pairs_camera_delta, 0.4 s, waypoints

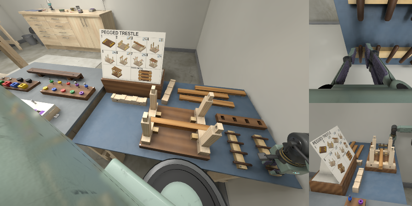R 520 285 455, 31 67 67, 18 -74 65, 24. Base. Head 31 49. Camera 574, 0 -66 -75

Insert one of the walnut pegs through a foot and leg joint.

position x=+0 y=+6 z=+8 rotation rx=+0.1 ry=-0.3 rz=-0.3 grip=-24
